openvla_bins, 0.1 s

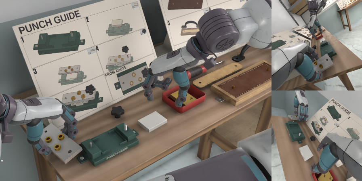R 82 22 1027, -2 81 59, -95 -19 23, 40, tips 21 17 153, 21 99 155, 9 55 93. L -200 126 914, 14 72 68, -69 57 -45, 48, tips 22 -24 153, 34 -92 155, 9 -93 155. Camera 1442, 2 -81 -59

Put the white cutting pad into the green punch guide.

124 131 124 127 141 136 86 128 128 128 128 128 128 128 128 128 128 128 128 128 128 128 71 128 128 128 128 128 128 128 128 128
